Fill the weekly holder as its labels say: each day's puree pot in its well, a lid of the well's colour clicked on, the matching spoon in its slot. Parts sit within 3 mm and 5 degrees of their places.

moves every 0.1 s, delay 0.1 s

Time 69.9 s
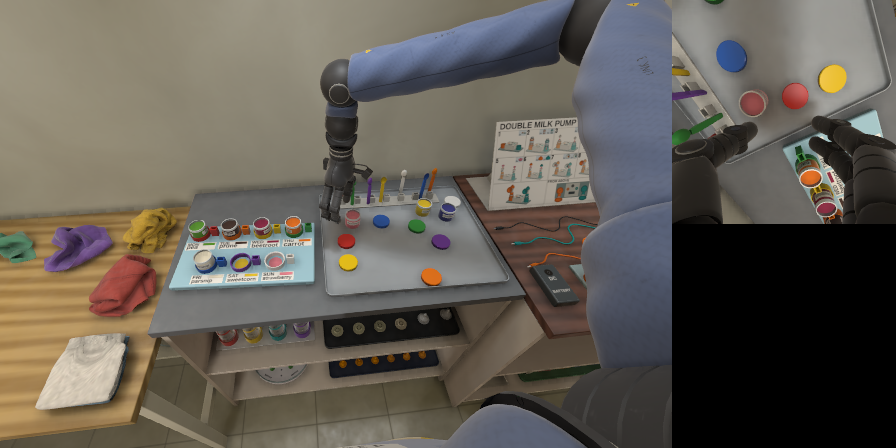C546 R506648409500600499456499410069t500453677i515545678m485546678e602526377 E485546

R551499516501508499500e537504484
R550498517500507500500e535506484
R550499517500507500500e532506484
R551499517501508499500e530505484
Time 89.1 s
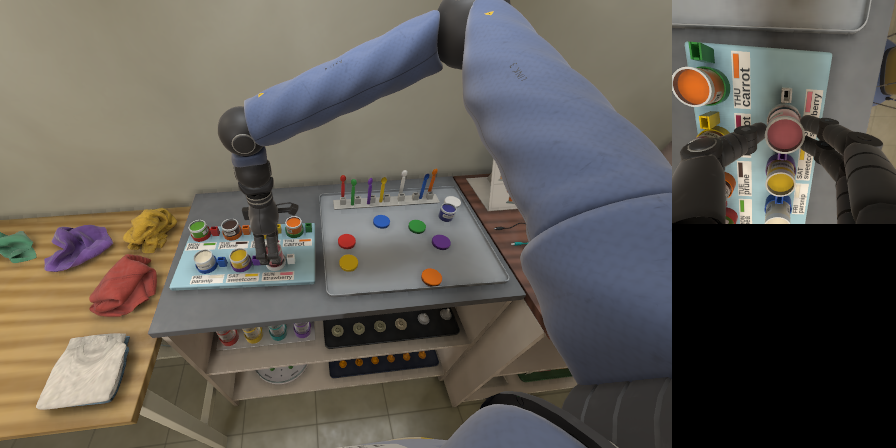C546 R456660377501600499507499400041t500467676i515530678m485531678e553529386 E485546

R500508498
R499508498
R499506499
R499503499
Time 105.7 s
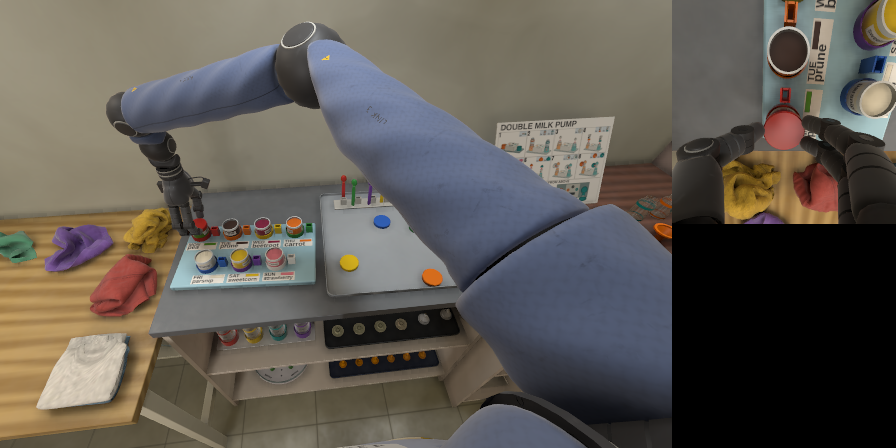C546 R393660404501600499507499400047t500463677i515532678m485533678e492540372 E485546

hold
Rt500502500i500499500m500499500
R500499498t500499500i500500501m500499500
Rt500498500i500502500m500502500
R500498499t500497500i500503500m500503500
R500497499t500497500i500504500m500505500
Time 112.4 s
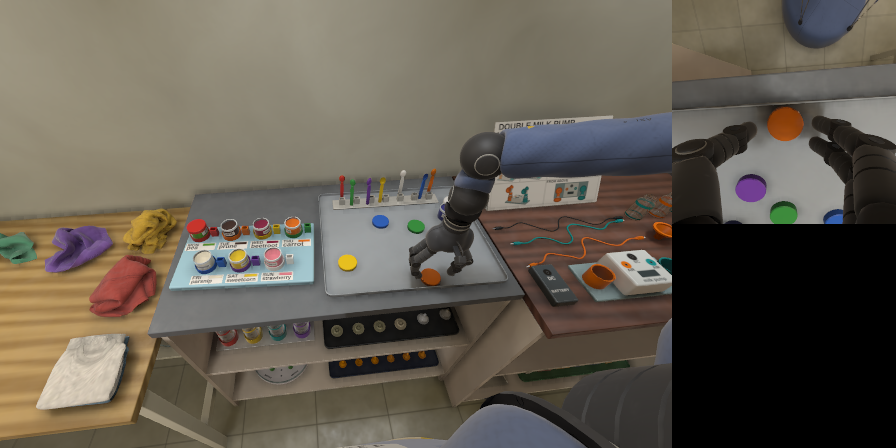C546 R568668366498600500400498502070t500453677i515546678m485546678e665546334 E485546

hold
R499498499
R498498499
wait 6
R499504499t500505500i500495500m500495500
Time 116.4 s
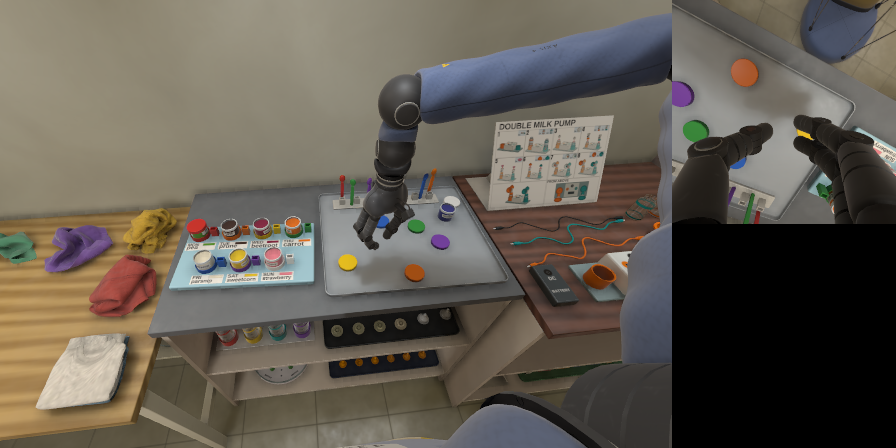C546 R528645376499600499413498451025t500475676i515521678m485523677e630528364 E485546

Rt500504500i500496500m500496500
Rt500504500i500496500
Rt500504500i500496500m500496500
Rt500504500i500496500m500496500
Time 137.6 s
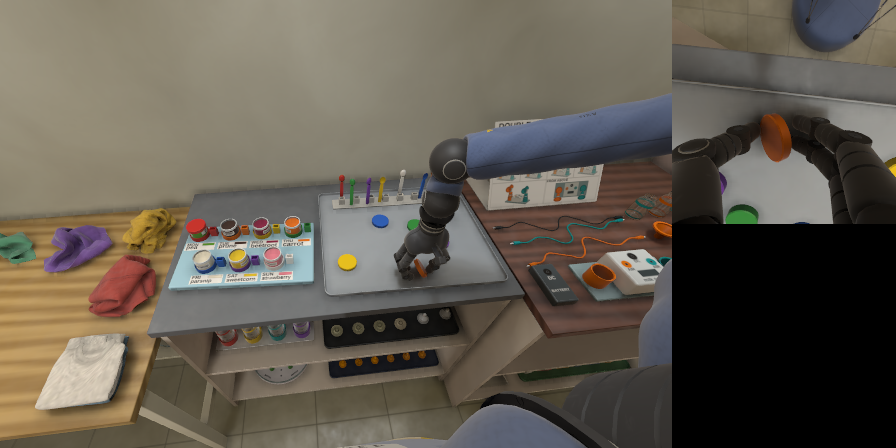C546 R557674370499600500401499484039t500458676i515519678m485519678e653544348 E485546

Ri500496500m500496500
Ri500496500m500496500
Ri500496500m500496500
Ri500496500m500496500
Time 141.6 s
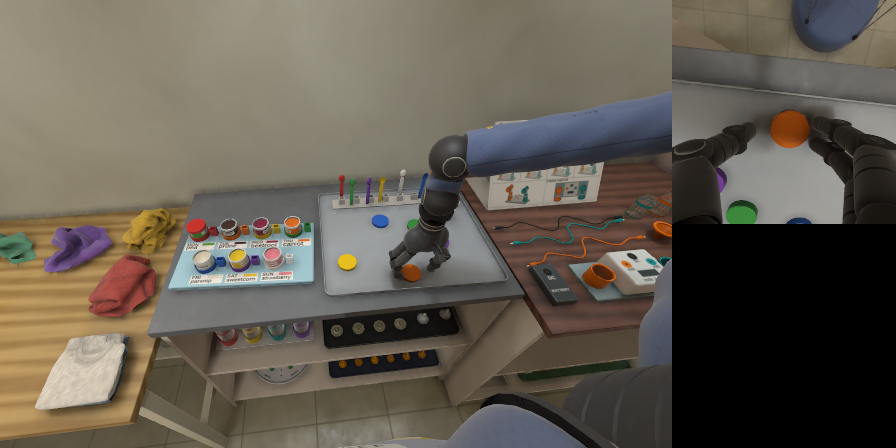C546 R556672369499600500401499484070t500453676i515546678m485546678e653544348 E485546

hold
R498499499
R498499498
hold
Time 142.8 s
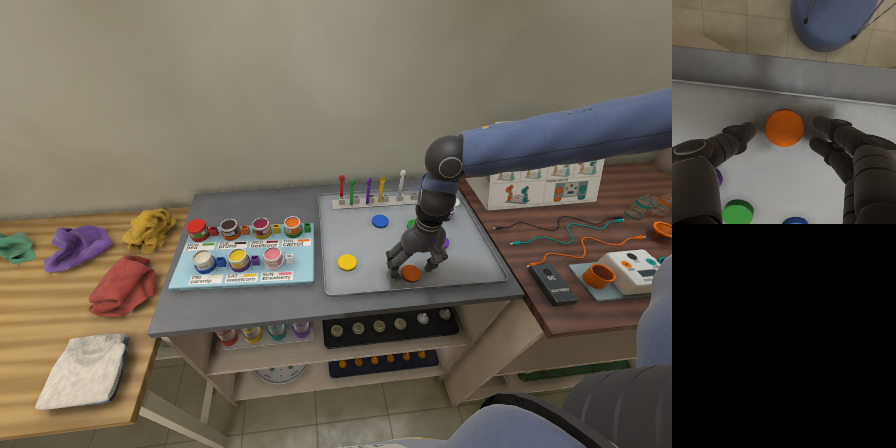C546 R554672369499600500401499484071t500453676i515546678m485546678e651543350 E485546

hold
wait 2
R499501499t500505500i500495500m500495500
R498503500
R498503500t500505500i500495500m500495500
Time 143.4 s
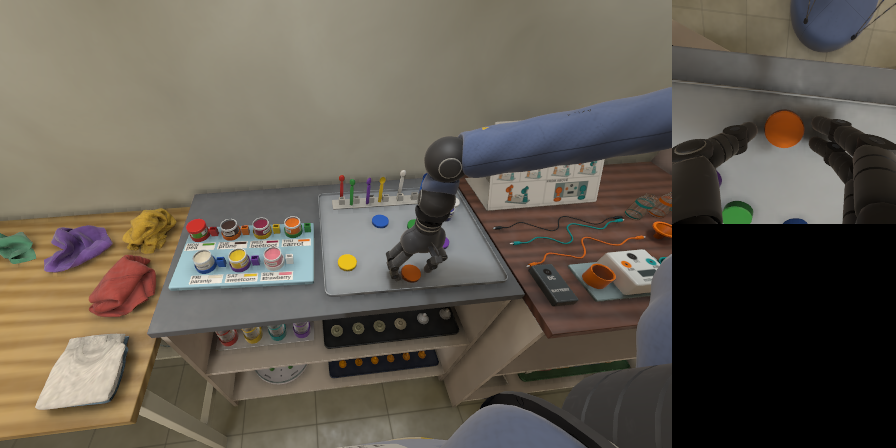C546 R554672369499600500401499484067t500455676i515544678m485544678e651543350 E485546

R499502499t500505500i500495500m500495500
Rt500505500i500495500m500495500
Rt500505500i500495500m500495500
Rt500505500i500495500m500495500
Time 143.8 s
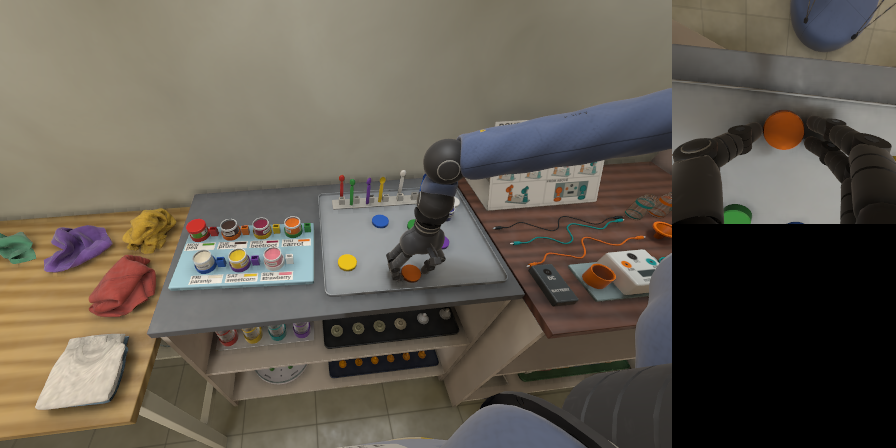C546 R554674369499600500401499484055t500461676i515539678m485538678e650544350 E485546

Rt500505500i500495500m500495500
R499501499t500505500i500495500m500495500
R499503499t500499500i500499500m500500499
Rt500503499i500498499m500497499
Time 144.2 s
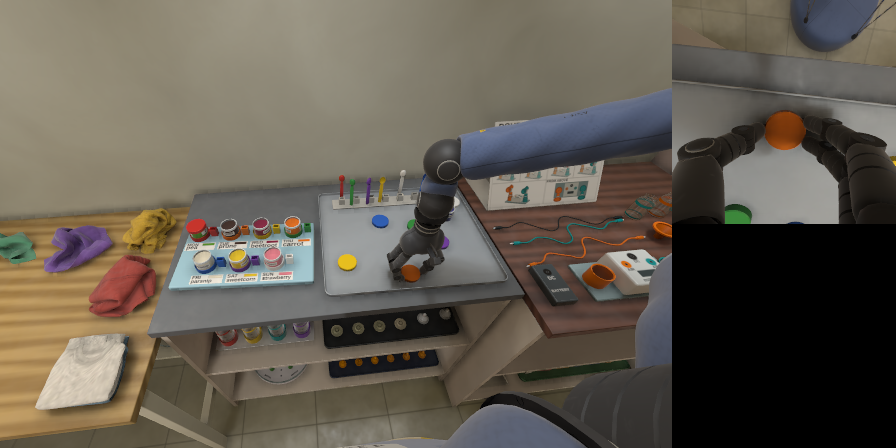C546 R554674369499600500401499484048t500464677i515534678m485535678e650544351 E485546

Rt500504499
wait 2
R500500499
R500498499
R499495498
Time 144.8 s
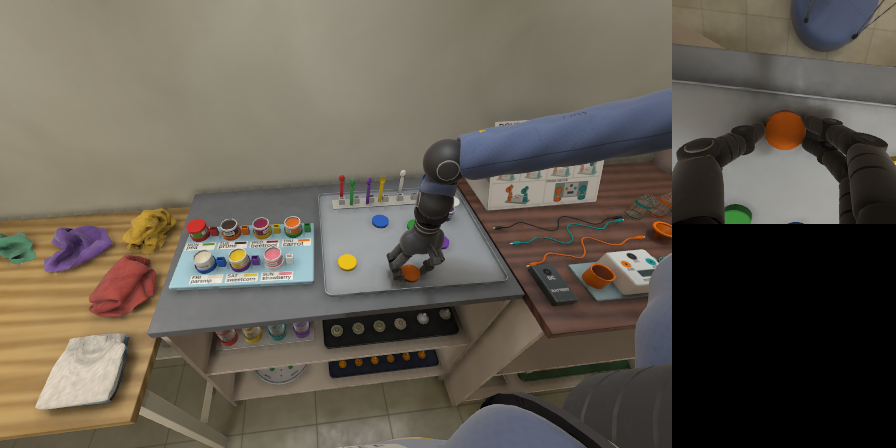C546 R554674370500600500401499484048t500464676i515535678m485535678e650544351 E485546

R499494498
R499495498i500497500
R499497499
Rt500503500m500497500
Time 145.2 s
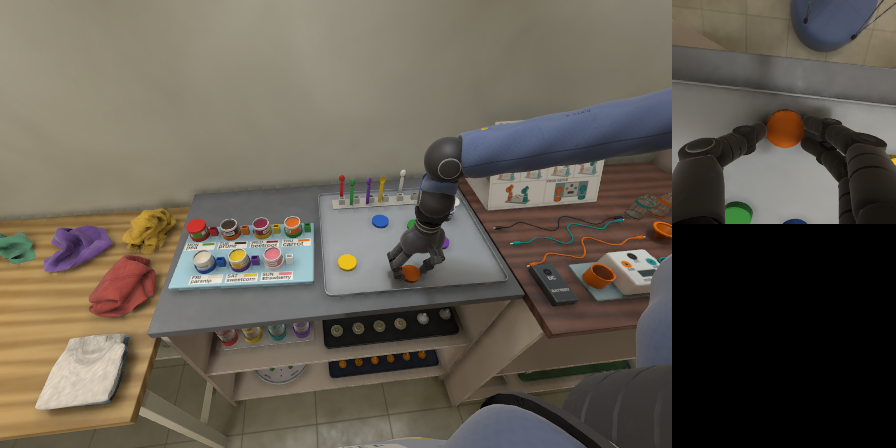C546 R554672369499600500401499484044t500467676i515533677m485533678e650543350 E485546

Ri500498500
Rt500503501i500496501m500496501
Rt500493501i500505501m500505501
Rt500488500i500509500m500510500
Rt500487500i500511500m500511500
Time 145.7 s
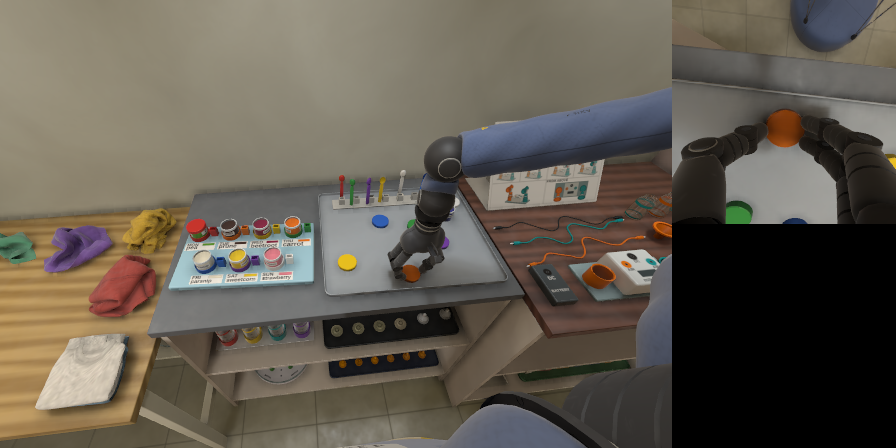C546 R554672369499600500401499484045t500465677i515533678m485533678e650543350 E485546

Rt500495500i500505500m500505500
Rt500501500
R499500499m500499500
R499502499
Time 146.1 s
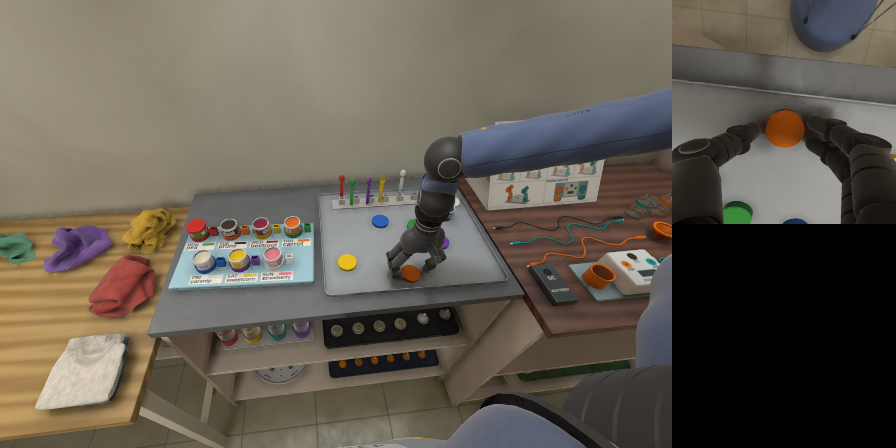C546 R554672369499600500401499484060t500458677i515540678m485541678e650543350 E485546

R499502499
R499501499
hold
hold
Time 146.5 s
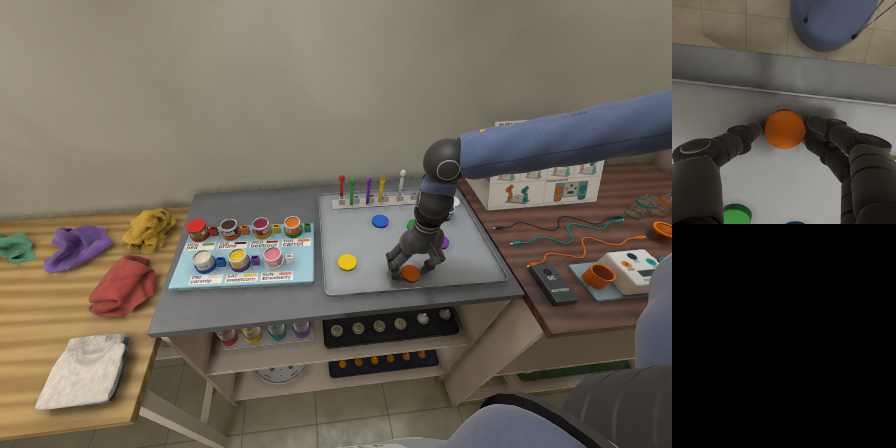C546 R554674369499600500401499484059t500459677i515540678m485540678e650544350 E485546

R499499498
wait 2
R499499499
Rt500505500i500495500m500495500
hold
Rt500505500i500495500m500495500
Rt500505500i500495500m500494500
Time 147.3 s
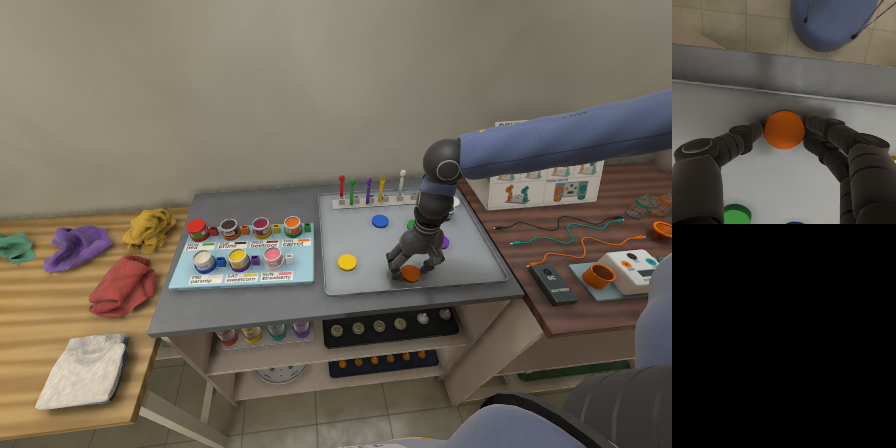C546 R553674369499600500401499484053t500462677i515537678m485537678e650544351 E485546

Rt500505500i500494500m500494500
Rt500501500m500499500
Rt500503499i500498499m500498499
Ri500499499
hold
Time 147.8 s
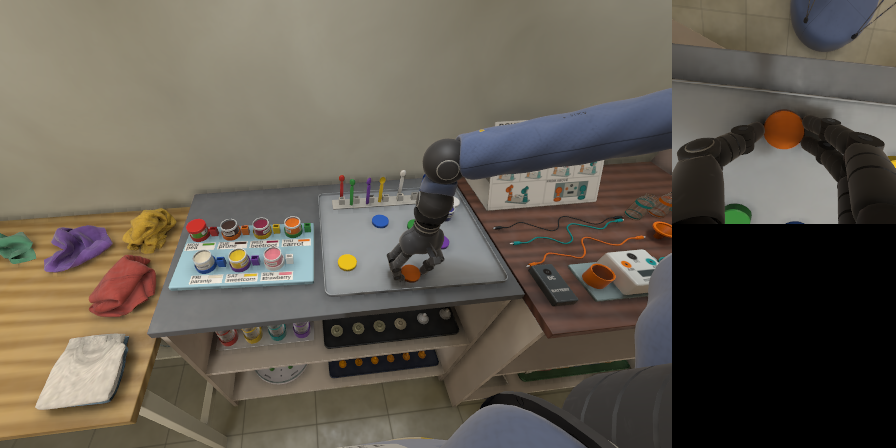C546 R553674369499600500401499484048t500463677i515534678m485534678e650544351 E485546

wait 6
R499497499
R499495499
R499495499
R500496499
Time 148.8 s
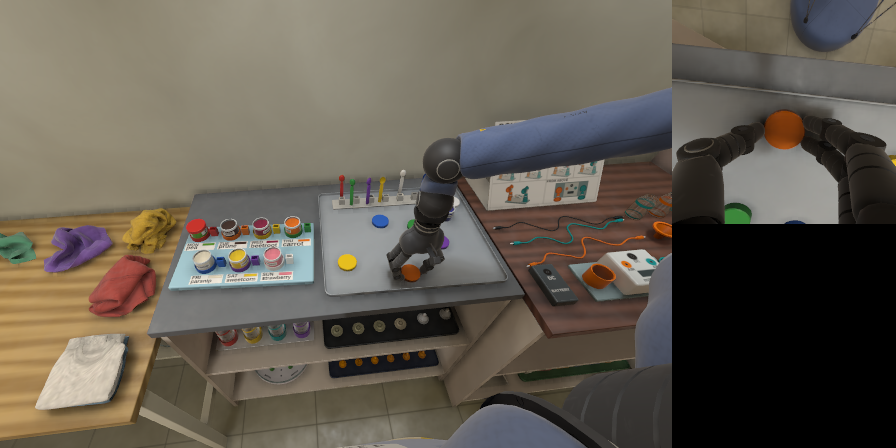C546 R553673369499600500401499484048t500463677i515534678m485534678e650544351 E485546

hold
hold
hold
R498489499500499500500
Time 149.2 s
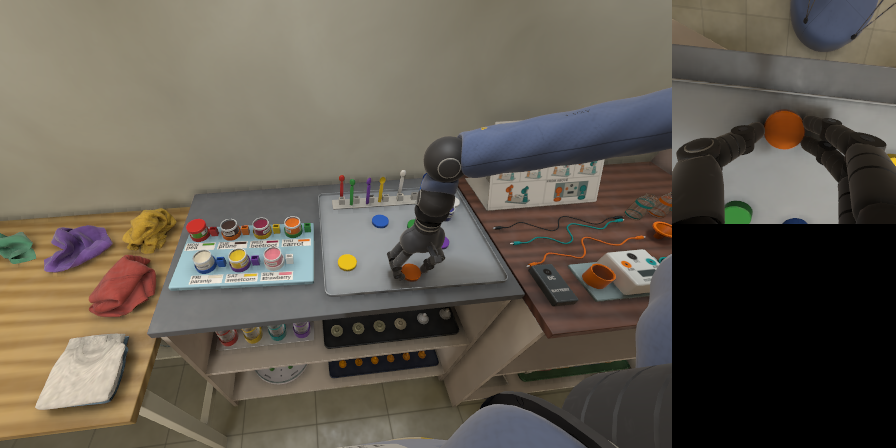C546 R554672369499600500401499484048t500463677i515534678m485534678e650544350 E485546

R497478499500497500500e501488497
R493468500500494499500
R487463502500490499500
R475463505500487500500
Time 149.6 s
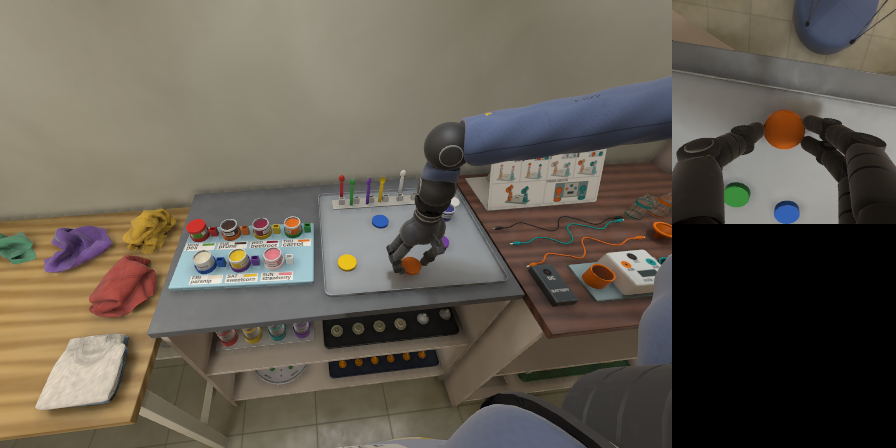C546 R552663370500600500403500478048t500463677i515534678m485534678e650539350 E485546

R463465509500485500500
R456473511500485499500e463479527
R451479512500485500500e457480528
R448485512500485500500
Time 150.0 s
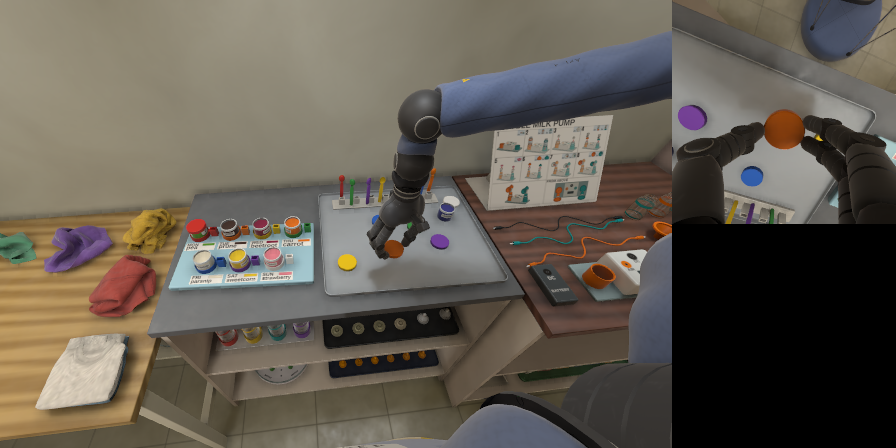C546 R536650374500600500410500457048t500463677i515534678m485534678e638530358 E485546

R447488513500485500500
R448493512500485500500
R448495512500485501500e453493522
R448497512500485501500
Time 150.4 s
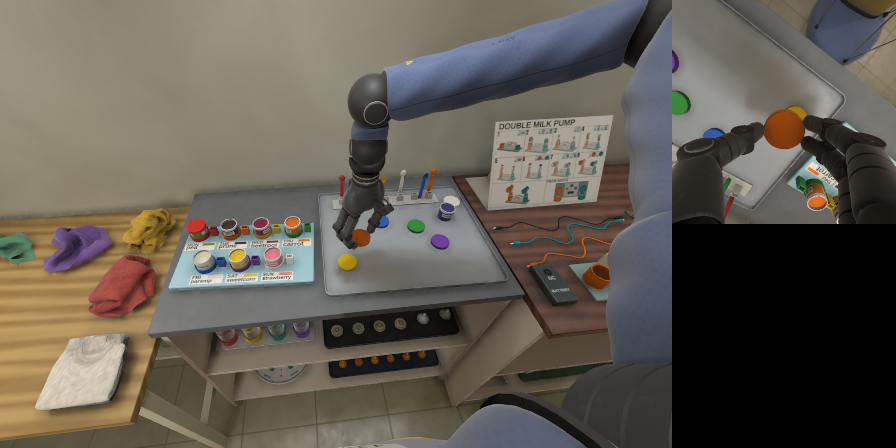C546 R513646380500600500422500437048t500463677i515534678m485534678e617524371 E485546

R447498513501486501500
R446499513501485500500
R447498513500485500500e450498515
R447498512500485501500e451497512
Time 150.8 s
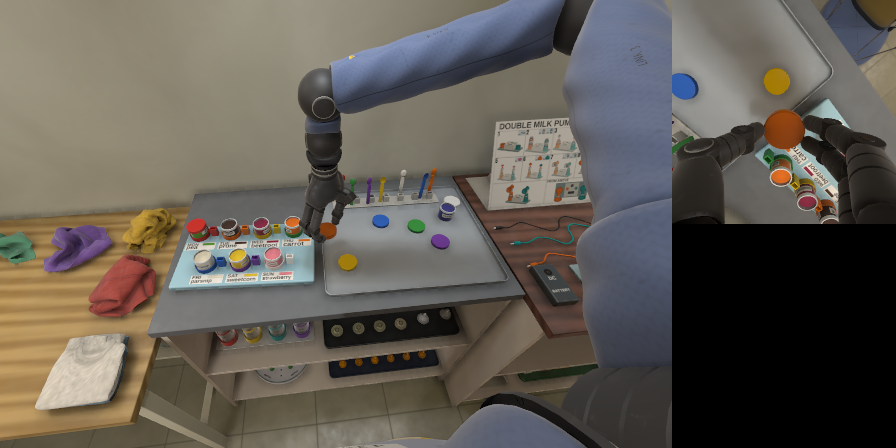C546 R488645387500600499441500420048t500463677i515534678m485534678e588522381 E485546

R448499512501485501500e452500510
R448499512501485501500e451501508
R448499513501485501500e450501506
R447499513501485500500e448500504
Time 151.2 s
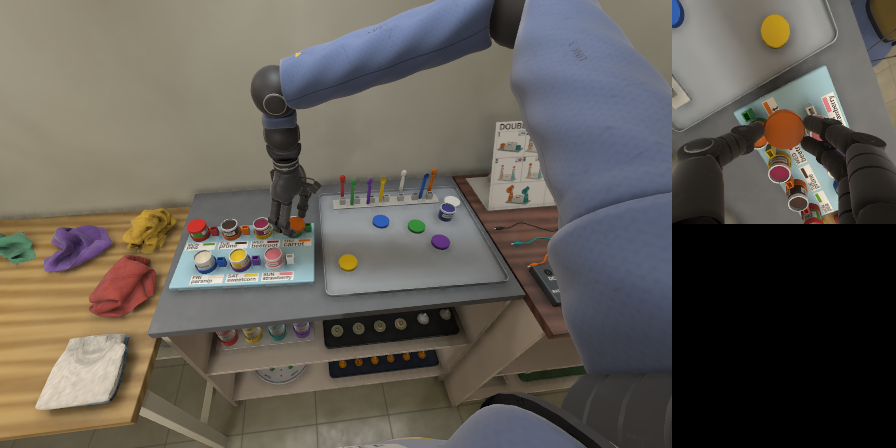C546 R468645392500600499458499409048t500463677i515534678m485534678e571521384 E485546

R447499513501485500500e448501502
R448499513501485501500e450503500
R447500513501485501500e448503498
R449502512501486501500
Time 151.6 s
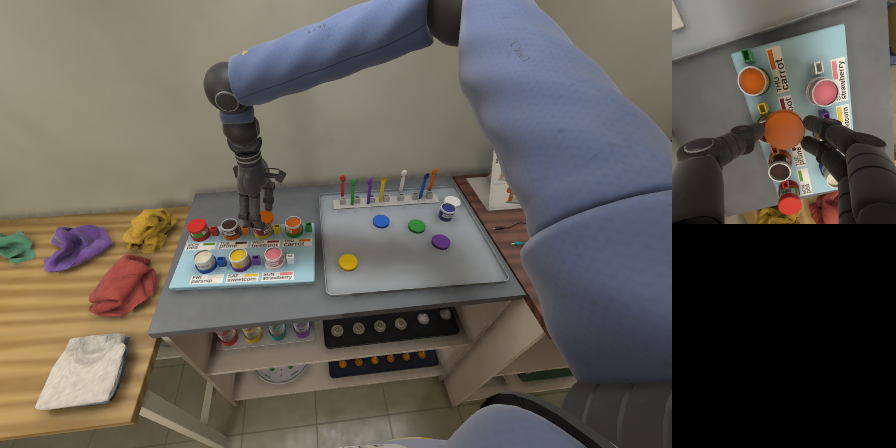C546 R446646398500600499480499402048t500463677i515534678m485534678e548520384 E485546

R450503512501486501500
R455505511501487500500
R462507509501489500500
R470508506501492501500
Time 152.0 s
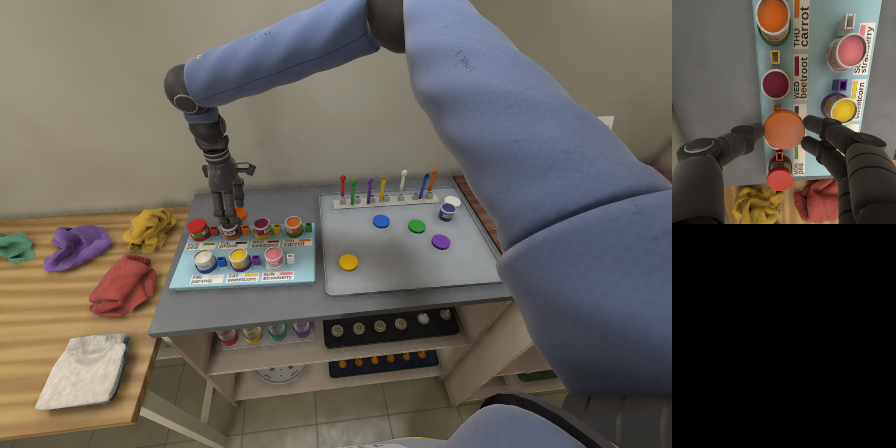C546 R424648404501600499502499400048t500463677i515534678m485534678e522523381 E485546

R479509504501494501500
R488508502
R494506500
R497503500
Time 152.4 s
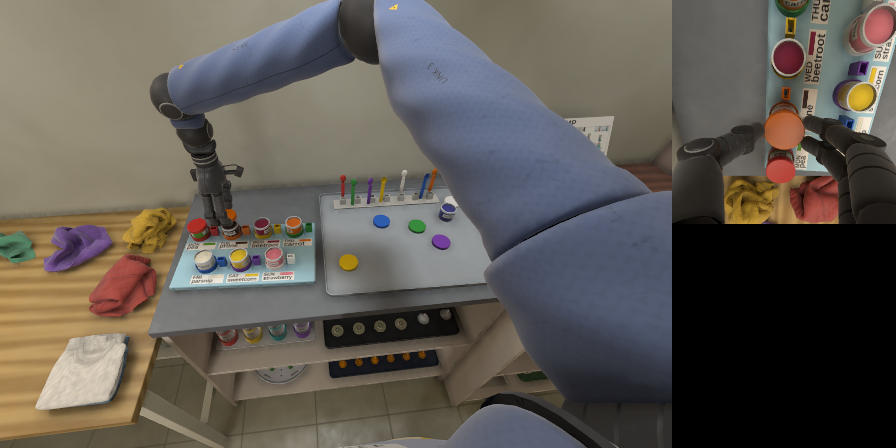C546 R418652405500600499507499400048t500463677i515534678m485534678e516526380 E485546

hold
hold
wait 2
R500499498
hold
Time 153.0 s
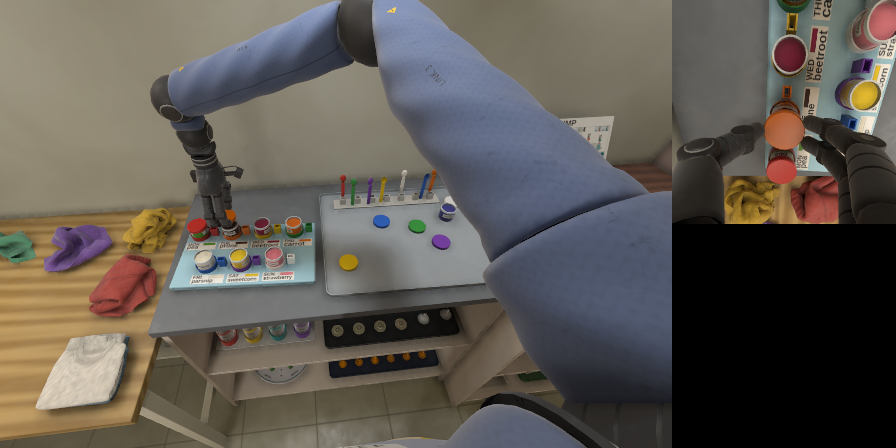C546 R417653406500600500507500400048t500463677i515534678m485534678e516526380 E485546

hold
hold
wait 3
R500504498
R501509498
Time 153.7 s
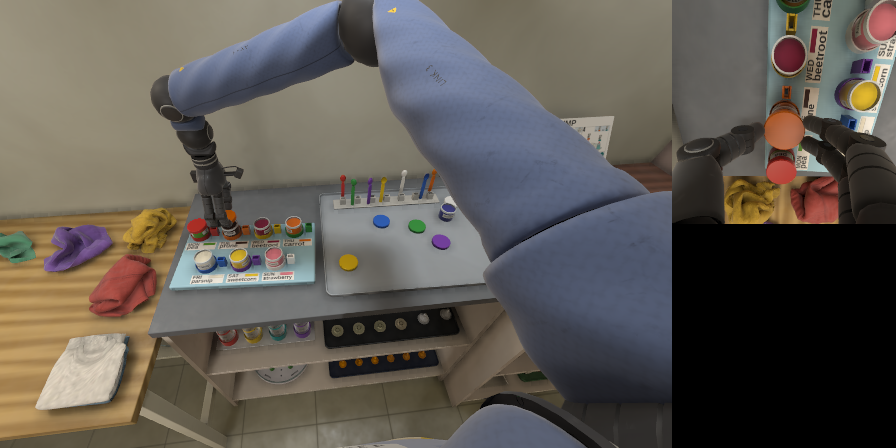C546 R417653405500600500507500400048t500463677i515534678m485534678e516526380 E485546

R501511498e496506500
R500509499e495507500
R499507499e496507500
R499506499e496507500
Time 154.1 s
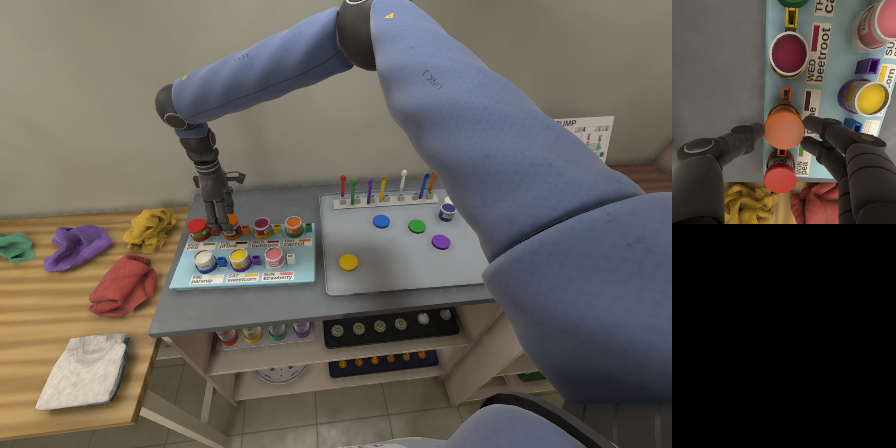C546 R418657405500600499507499400048t500463677i515534678m485534678e515529380 E485546

R500504499e496506500
R500504498e499508501
R499502498e497506500
R499501498
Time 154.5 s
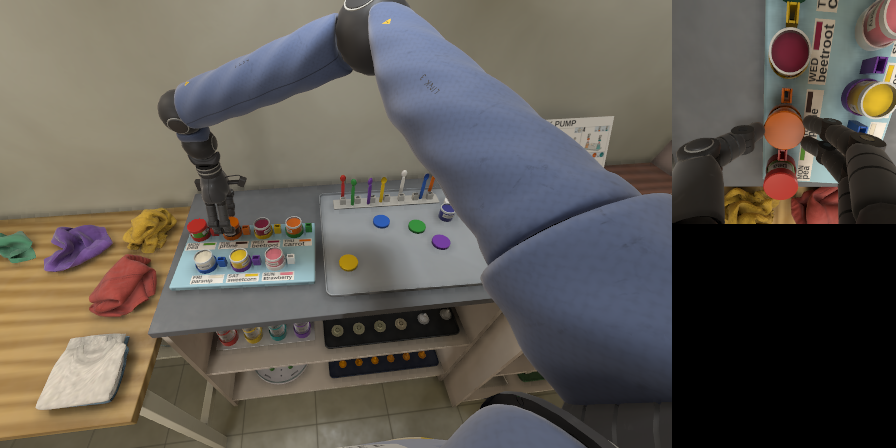C546 R418660405500600500507500400048t500464677i515534678m485534678e515530380 E485546

hold
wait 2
R500499499t500501500i500499500m500499500
Rt500499500i500501500m500501500
Rt500497500i500502500m500502500
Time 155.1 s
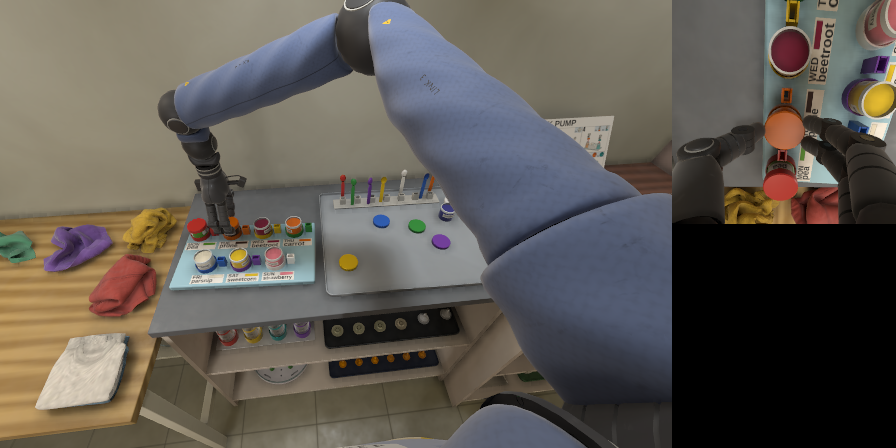C546 R418660405500600500507500400048t500464676i515534678m485534678e515530380 E485546

R499498498t500496500i500504500m500504500
R499495499t500495500i500505500m500505500
R499489500t500492500i500510500m500509500
R499485504
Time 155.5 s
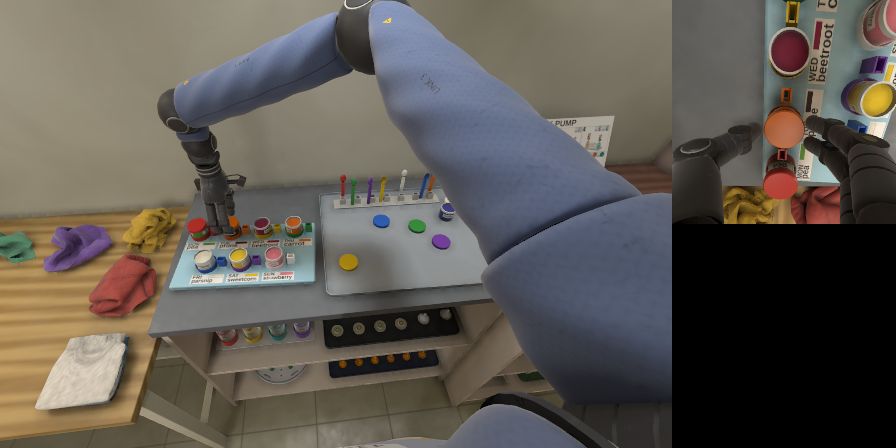C546 R418659405500600500507500400057t500459676i515538678m485539678e515530380 E485546

R499487515
R499492526
R498498525
R498502516
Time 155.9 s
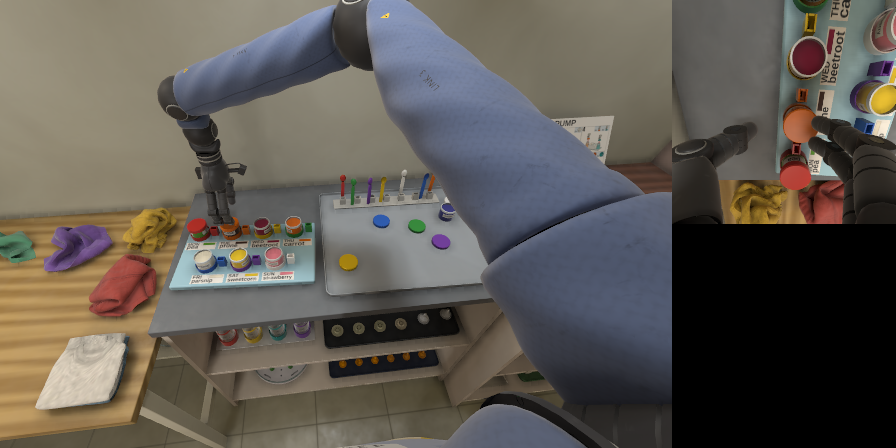C546 R417655414500600499507499400069t500454676i515545678m485545678e514528380 E485546

R499506507
R500509501
R500511498501500500500
R500511498
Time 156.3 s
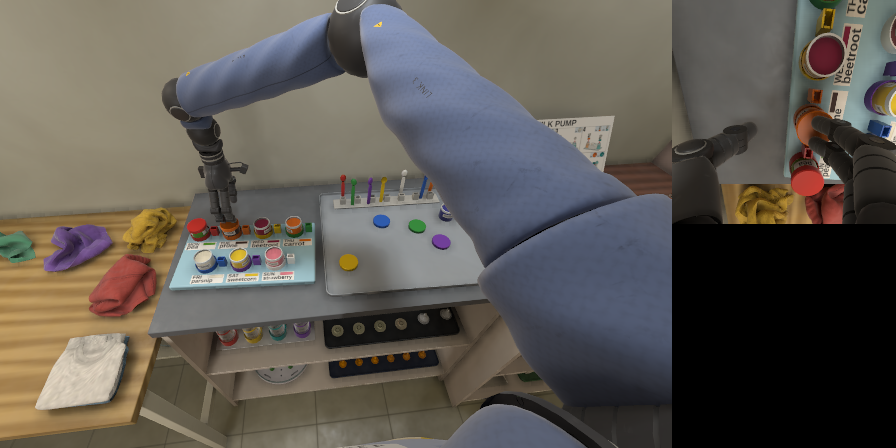C546 R417657417500600499507499400069t500454676i515545678m485545678e512531379 E485546

R500516499
R500518499m500502501
R500518499
Ri500502502
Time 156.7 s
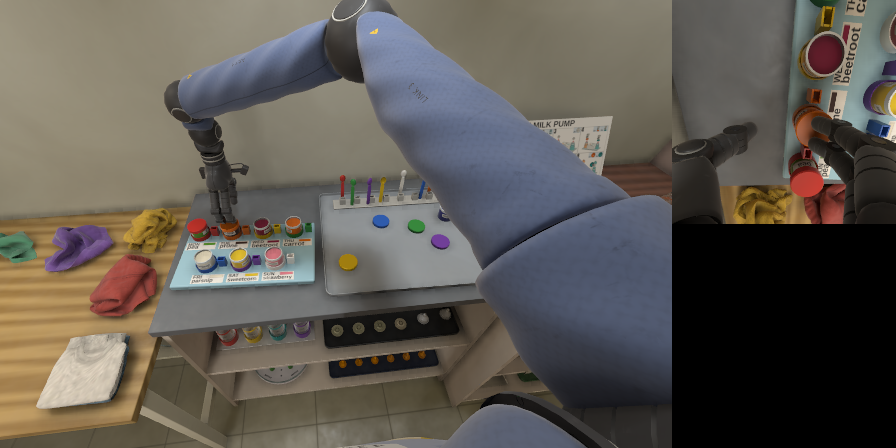C546 R416659418500600496507497400068t500454676i515545676m485544676e510533380 E485546

Ri500502503m500503503
hold
R500514498m500503503
R500507498i500502503m500503503
